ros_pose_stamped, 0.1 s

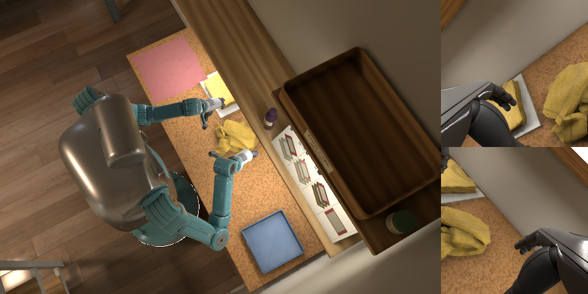R 425 -207 165, 0 0 -100, 100 0 0, 96, tips 15 -12 123, 21 106 124, 4 106 125. L 465 55 147, -1 1 -100, -100 -9 1, 81, tips 15 0 125, 21 -95 125, 4 -96 125. Base. Camera 108 -497 1698, 17 25 -95, 81 -59 -1
right_pose: {position: {x: 0.4249, y: -0.2075, z: 0.1655}, orientation: {x: 0.707, y: 0.707, z: 0.000, w: 0.000}}
right_gripper: {position: 0.0960}
right_thumb: {thumb_x: 0.0150, thumb_y: -0.0120, thumb_z: 0.1231}
right_index: {index_x: 0.0212, index_y: 0.1056, index_z: 0.1243}
right_middle: {middle_x: 0.0040, middle_y: 0.1063, middle_z: 0.1253}
left_pose: {position: {x: 0.4648, y: 0.0548, z: 0.1466}, orientation: {x: -0.739, y: 0.674, z: 0.004, w: 0.000}}
left_gripper: {position: 0.0805}
left_thumb: {thumb_x: 0.0155, thumb_y: 0.0000, thumb_z: 0.1245}
left_index: {index_x: 0.0210, index_y: -0.0954, index_z: 0.1254}
left_middle: {middle_x: 0.0042, middle_y: -0.0957, middle_z: 0.1253}
base: {forward: 0.0000, left: 0.0000, turn_left: 0.000}

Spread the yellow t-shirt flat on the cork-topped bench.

right_pose: {position: {x: 0.4247, y: -0.2078, z: 0.1654}, orientation: {x: 0.707, y: 0.707, z: 0.000, w: 0.000}}
left_pose: {position: {x: 0.4864, y: 0.0389, z: 0.1276}, orientation: {x: -0.748, y: 0.664, z: 0.000, w: 0.001}}
left_gripper: {position: 0.0727}
left_thumb: {thumb_x: 0.0155, thumb_y: -0.0041, thumb_z: 0.1245}
left_index: {index_x: 0.0210, index_y: -0.0904, index_z: 0.1254}
left_middle: {middle_x: 0.0042, middle_y: -0.0907, middle_z: 0.1253}
